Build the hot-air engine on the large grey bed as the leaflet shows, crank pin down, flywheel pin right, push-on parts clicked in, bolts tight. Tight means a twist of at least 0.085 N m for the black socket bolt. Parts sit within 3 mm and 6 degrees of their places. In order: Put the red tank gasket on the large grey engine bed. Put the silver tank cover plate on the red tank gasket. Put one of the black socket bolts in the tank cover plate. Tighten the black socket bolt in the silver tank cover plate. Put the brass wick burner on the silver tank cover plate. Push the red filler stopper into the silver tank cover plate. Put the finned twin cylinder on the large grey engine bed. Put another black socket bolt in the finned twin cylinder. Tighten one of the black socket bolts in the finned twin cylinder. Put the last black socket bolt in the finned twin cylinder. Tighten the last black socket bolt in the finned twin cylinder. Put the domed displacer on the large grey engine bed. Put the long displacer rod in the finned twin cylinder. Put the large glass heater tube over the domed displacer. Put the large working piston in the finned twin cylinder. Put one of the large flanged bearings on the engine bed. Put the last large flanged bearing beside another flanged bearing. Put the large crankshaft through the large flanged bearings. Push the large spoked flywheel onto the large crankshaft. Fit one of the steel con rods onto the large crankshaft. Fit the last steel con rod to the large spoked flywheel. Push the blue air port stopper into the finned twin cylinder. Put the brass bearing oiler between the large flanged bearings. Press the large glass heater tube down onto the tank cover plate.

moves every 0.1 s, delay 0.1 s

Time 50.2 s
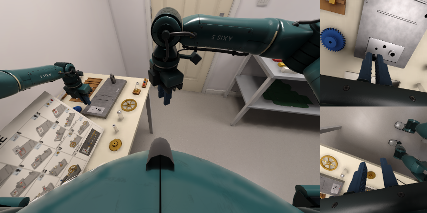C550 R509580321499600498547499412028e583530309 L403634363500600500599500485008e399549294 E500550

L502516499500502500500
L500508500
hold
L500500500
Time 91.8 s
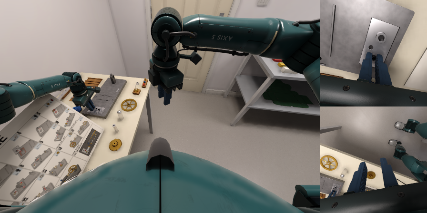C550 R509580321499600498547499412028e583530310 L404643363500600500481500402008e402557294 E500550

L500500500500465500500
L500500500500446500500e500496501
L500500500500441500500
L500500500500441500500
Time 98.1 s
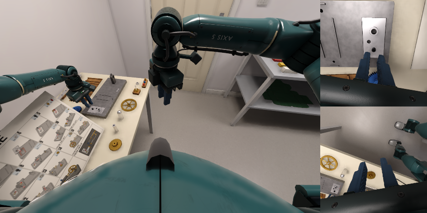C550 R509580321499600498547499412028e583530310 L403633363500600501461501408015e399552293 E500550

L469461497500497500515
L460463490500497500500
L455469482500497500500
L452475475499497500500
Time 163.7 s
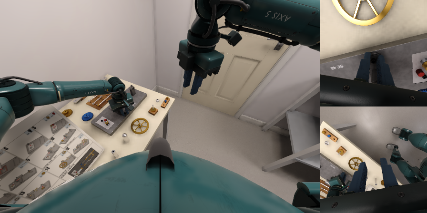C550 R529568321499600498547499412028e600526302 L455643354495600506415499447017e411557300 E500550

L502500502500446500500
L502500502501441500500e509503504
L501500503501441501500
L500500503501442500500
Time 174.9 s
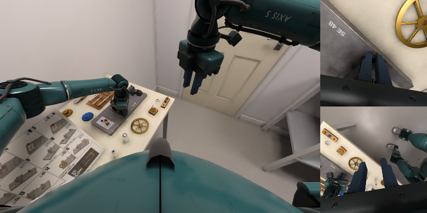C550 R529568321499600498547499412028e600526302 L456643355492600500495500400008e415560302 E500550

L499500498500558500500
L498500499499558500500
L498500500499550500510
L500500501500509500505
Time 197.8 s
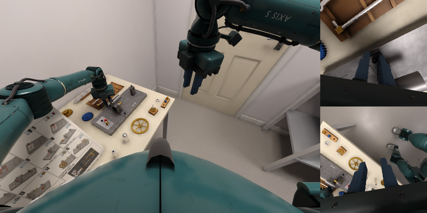C550 R529568321499600498547499412028e600526302 L428643369503600494592499539014e418562303 E500550

L498500499499441500500
L498500498499441500500
L499500498499442500500
L499500498499442501500
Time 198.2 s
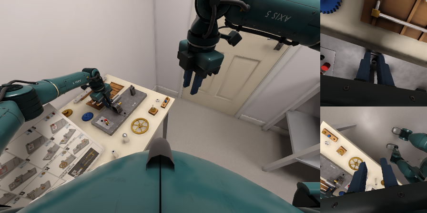C550 R529568321499600498547499412028e600526302 L428643368508600498527500596014e413561300 E500550

L500500498499450501486
L501499500500491500500
L500499501500535500500
L501500501500555500500
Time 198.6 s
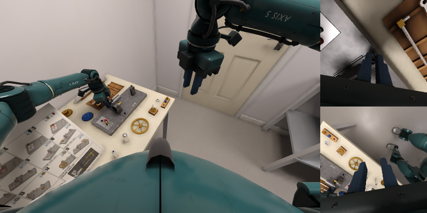C550 R529568321499600498547499412028e600526302 L428643368508600501490500600009e410561298 E500550

L501500501501559500500
L502500500501560499500
L502500499500560500500
L502500498500560500500
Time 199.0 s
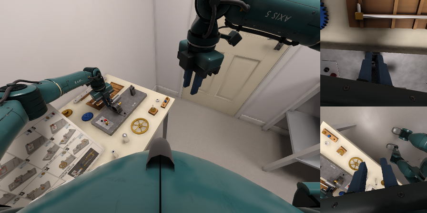C550 R529568321499600498547499412028e600526302 L428643369506600496571499571009e415562301 E500550

L501500497499551500510
L499499496499509500505
L498499498499465500500
L498500500499446500500
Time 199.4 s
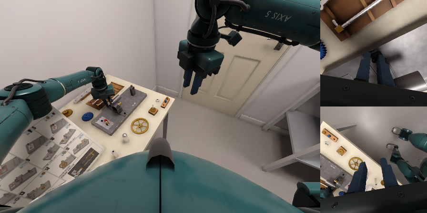C550 R529568321499600498547499412028e600526302 L428643369503600494592499540014e418562302 E500550

L498500499499442500500e488496496
L498500498499442500500
L498500498499441501500
L499500498499441501500
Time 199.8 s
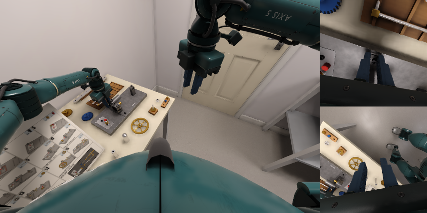C550 R529568321499600498547499412028e600526302 L428642368508600498527500596014e413561301 E500550

L501500498500450500486
L501500500500492500500
L500500500500535500500
L501500501500555500500
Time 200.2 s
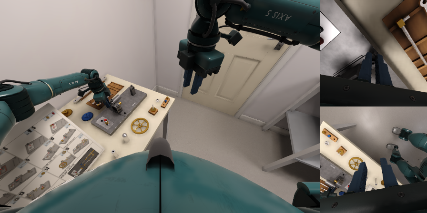C550 R529568321499600498547499412028e600526302 L428642368508600501490500600009e410560299 E500550

L501500501500559500500
L501500500500559500500
L502500499500560500500
L502500498500560500500
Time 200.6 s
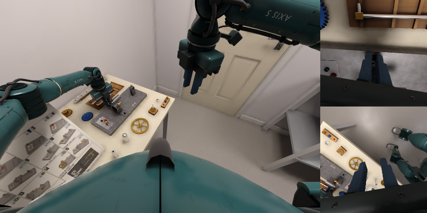C550 R529568321499600498547499412028e600526302 L428642369505600495571500571008e416561301 E500550

L501500498500551500510
L499500497499509500505
L498500497499465500500
L498500498499446500500
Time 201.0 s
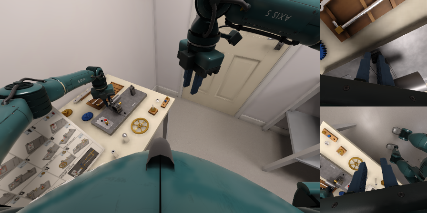C550 R529568321499600498547499412028e600526302 L428642369503600494592500540014e418561303 E500550

L498500499499442500500
L498500499499442500500
L499500498499441500500
L500500498500441500500e486494494
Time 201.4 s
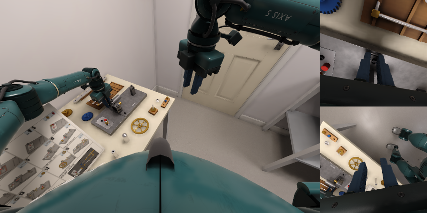C550 R529568321499600498547499412028e600526302 L428642368508600498527500596013e414561300 E500550

L500500498500450500486
L500499500500492500500
L500500501500531500500
L500500500500530500500
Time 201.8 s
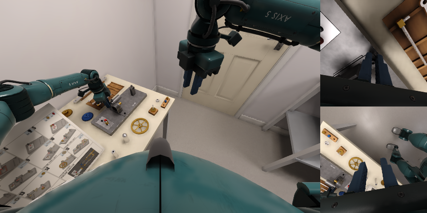C550 R529568321499600498547499412028e600526302 L428643368508600501489500599008e410560299 E500550

L500500499499512500500
hold
L500500498500500500500
hold
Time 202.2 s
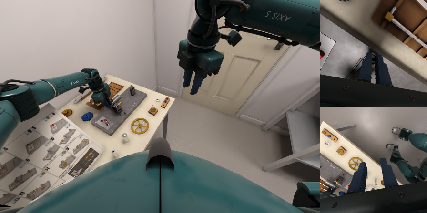C550 R529568321499600498547499412028e600526302 L428643368508600500509500600008e412560300 E500550

hold
L501500499499525500500
L501500500500550500500
L501500500500558500500
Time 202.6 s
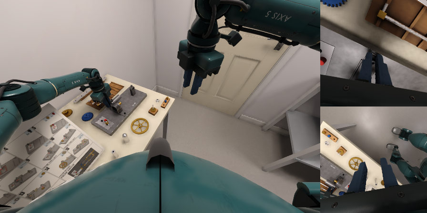C550 R529568321499600498547499412028e600526302 L428643369507600498534500594008e413561300 E500550

L501500499500558500500
L502500498500559500500
L501500497500551500510
L499500497499510500505
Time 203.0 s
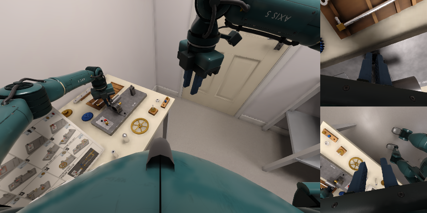C550 R529568321499600498547499412028e600526302 L429643369503600494594499534008e418561302 E500550

L498500497499465500500
L498500499499445500500
L498500499499442500500
L498500498499441500500
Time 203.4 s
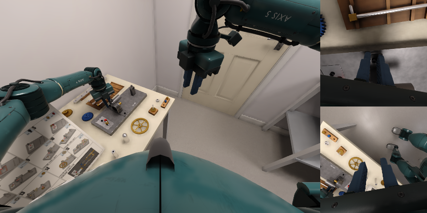C550 R529568321499600498547499412028e600526302 L428643369506600495566500575013e416562302 E500550

L499500498499442501500
L499500498499441501500
L500499498499449500487
L500499500500491500500
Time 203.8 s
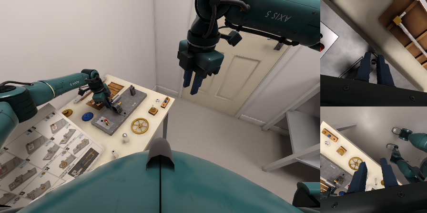C550 R529568321499600498547499412028e600526302 L428643368508600501484500599012e410561299 E500550

L500500500500536500500
L501500501500555500500
L501500501500559500500
L502500500500559500500
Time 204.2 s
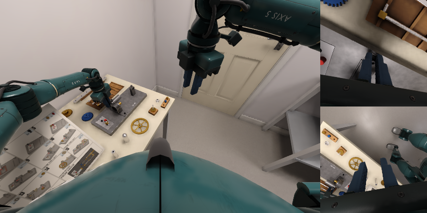C550 R529568321499600498547499412028e600526302 L428643369507600498533500594008e413561300 E500550

L502500499500559500500
L502500498500559499500
L501500497500551499510
L499500496499510500505
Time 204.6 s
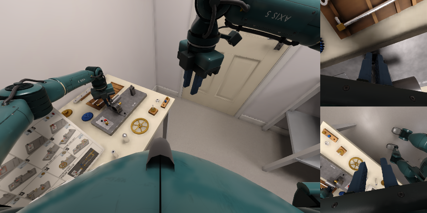C550 R529568321499600498547499412028e600526302 L429643369503600494594499535008e418562302 E500550

L498499498499465500500
L498499499499445500500
L497500499499442501500e488495496
L498500498499441501500
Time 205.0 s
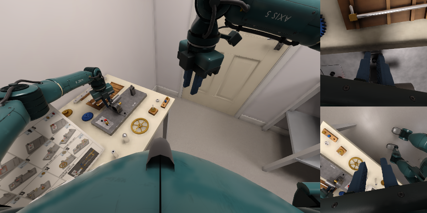C550 R529568321499600498547499412028e600526302 L428643368506600495566500575014e416562301 E500550

L499500498499441500500
L499500498499442500500
L500500498499450500486
L501500500500491500500
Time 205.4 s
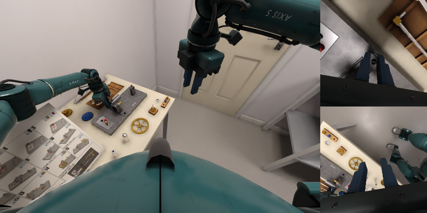C550 R529568321499600498547499412028e600526302 L428642368508600501485500599013e410560299 E500550

L500500501500535500500
L501500501500555500500
L501500501501560500500
L502500500501560500500
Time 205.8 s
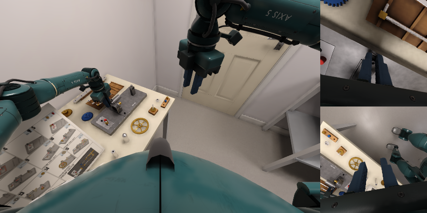C550 R529568321499600498547499412028e600526302 L428642369507600498533500594009e413560300 E500550

L502500499500559500500
L502500498499560500500
L501500497499552500510
L499500496499510500505
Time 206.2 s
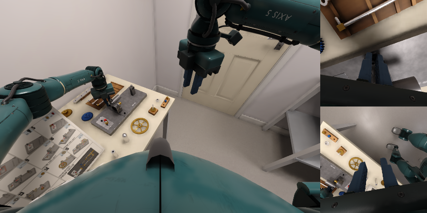C550 R529568321499600498547499412028e600526302 L429642369503600494594500534009e418561302 E500550

L498499498500465500500
L499500499500445500500
L498500499499442500500
L498500498499442500500
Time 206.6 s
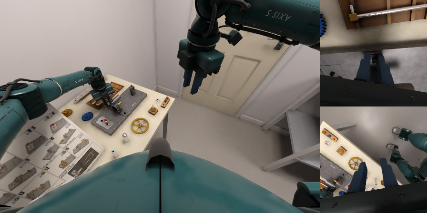C550 R529568321499600498547499412028e600526302 L428642369506600495566500575014e416561302 E500550

L499500498499441500500
L500500498499441500500
L500500498499450500486e491494497
L500500500500491500500
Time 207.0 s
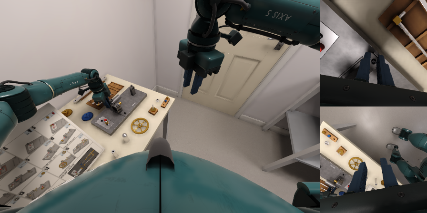C550 R529568321499600498547499412028e600526302 L428642368508600501484500599014e410560299 E500550

L500500501500535500500
L500500501500555500500
L501500501500559500500
L501500500501560500500
